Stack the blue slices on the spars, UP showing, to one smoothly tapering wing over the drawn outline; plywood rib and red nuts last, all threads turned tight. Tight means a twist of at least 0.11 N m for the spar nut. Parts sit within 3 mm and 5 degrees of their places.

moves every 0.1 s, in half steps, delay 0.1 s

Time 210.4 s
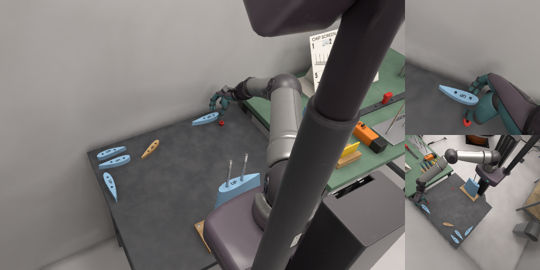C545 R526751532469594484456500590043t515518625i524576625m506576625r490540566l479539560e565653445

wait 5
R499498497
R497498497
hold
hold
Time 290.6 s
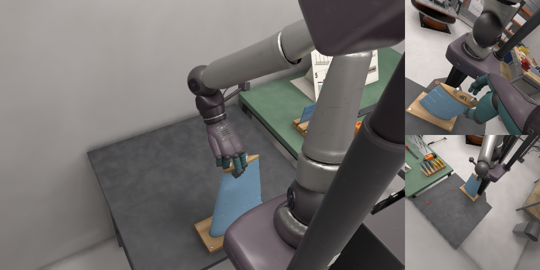C545 R526676394509599505546500411037t515521624i524573625m507573626r490541560l478540554e565570382

R503468499l501499504
R497446508500502500500
R489430526500506500500r500500502l501500502
R481432557499520502500m499500500r500500501l500500501
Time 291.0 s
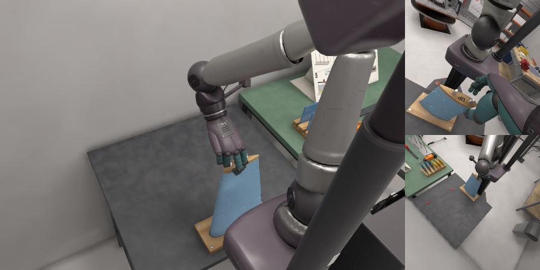C545 R526669395509599505545500411037t515521624i524573625m507573626r490540565l479539559e566568378

R476444597499540502500
R478468623499558502500
R483492638499570502500
R490514638499576502500
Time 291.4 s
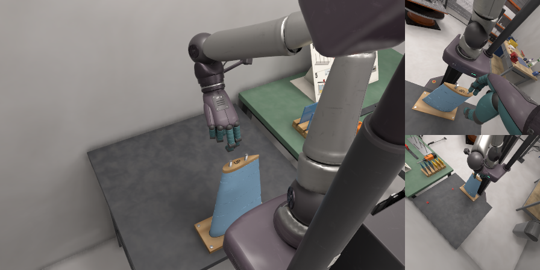C545 R522662410509600502524500403037t515521624i524573625m506573626r490540566l479539560e567572387

R493530633499580502500
R497544628501580503500
R501554623501582503500
R502562619503580503500
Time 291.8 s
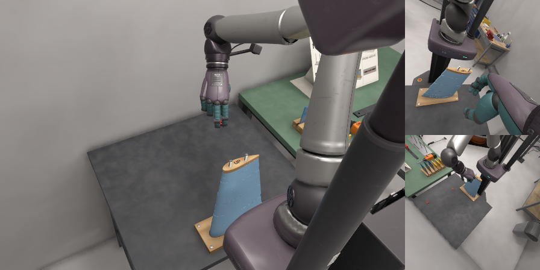C545 R520668435508600497473499404037t515521624i524573625m506573626r490540566l479539560e569580401

R505568618503582503500
R506574614503580503500
R509578611503582503500
R510582607504580501500
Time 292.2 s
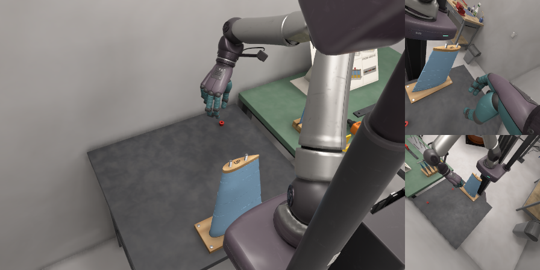C545 R520678452505600495437499423037t515521624i524573625m506573626r490540566l479539560e572588411

R513584606504582501500
R512588601504582501500
R513590599506582502500e511546537
R516594596506582502500e507546534
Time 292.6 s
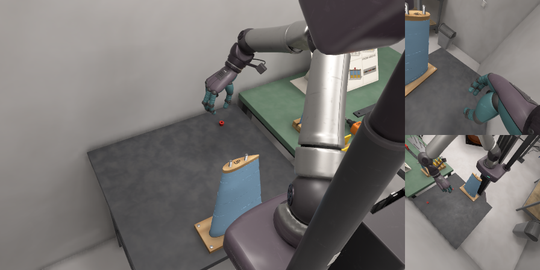C545 R522692470502600494408500460037t515521624i524573625m506573626r490540566l479539560e574597419

R517594594506580500500
R517596592504582499500
R516598592504582499500
R517600588504582499500
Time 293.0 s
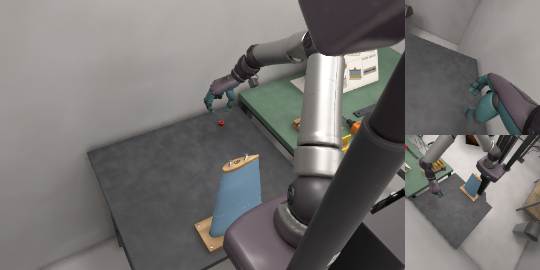C545 R524708486500600495400500505037t515521624i524573625m506573626r490540566l479539560e575605424

R517602586504580499500
R520602585505582497500
R520602585505582497500
R520604585505580497500
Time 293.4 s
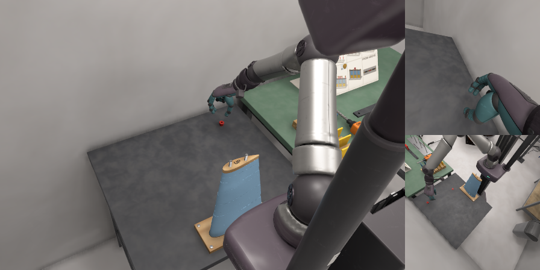C545 R527725501499600497413501550037t515521624i524573625m506573626r490540566l479539560e572615430

R520608585505578497500
R519606582505568497500
R516600577503552497500
R514584566503534497500
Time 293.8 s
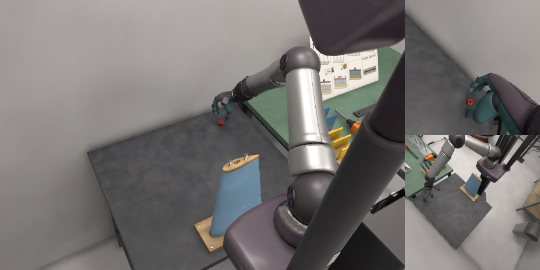C545 R531743516499600499442501581037t515521624i524573625m506573626r490540566l479539560e564630436

R511566550503520499500
R506542532
R503522516
hold
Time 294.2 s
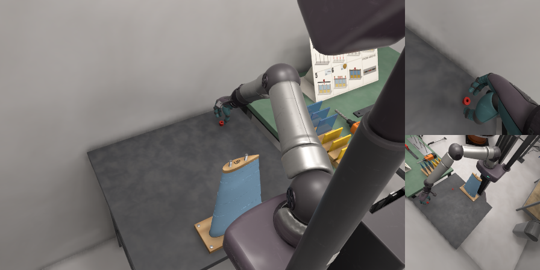C545 R532754524500600499452501588037t515521624i524573625m506573626r490540566l479539560e559642438

hold
R501500498
hold
hold
hold
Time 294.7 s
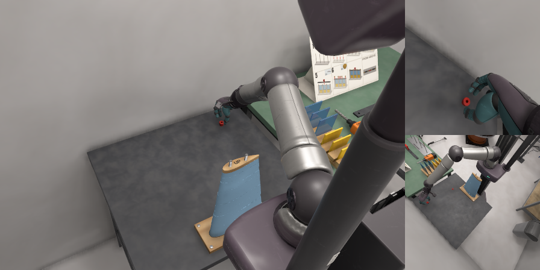C545 R532754525500600500452500588037t515521624i524573625m506573626r490540566l479539560e559643438

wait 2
R503518499t500503500i500499500m500498499
R502536501t501510498i499495499m500495498r500501499l500500498
R502538501t501504500i500498500m500497500r500501500l501500500
R502524501t501510498i499495499m500494499r500501498l500500498
Rt500500501i500499500m500500501r500500501l500500501
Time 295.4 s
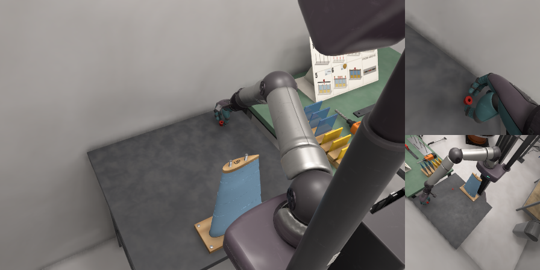C545 R532759525500600499452500588028t515527623i523570625m506569625r490541565l479539559e559648438

Rt499496501i500501501m500501501l500500501
R501500498i501502501
hold
hold
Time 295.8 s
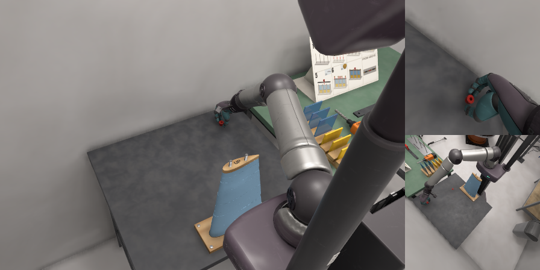C545 R533760525500600500452500588031t515524624i524570626m506570626r490540566l479539560e559649438

hold
Rt500506500i500494500m500494500
hold
Ri500494500m500494500
Rt500505500i500494500m500494500
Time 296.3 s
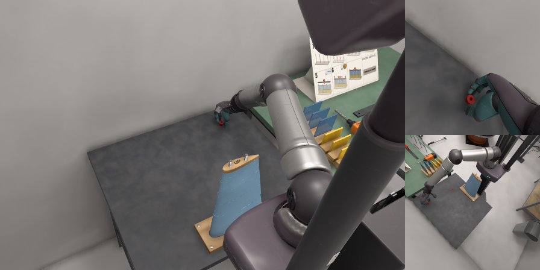C545 R533760525500600500452500588020t515529624i524564626m506564626r490541566l479539560e559649438

Rt500504500i500494500m500494500
Rt500504500i500494500m500494500
Rt500503499i499498499m500498499
Rt501509497i499497498m500497497r500500498l500500498
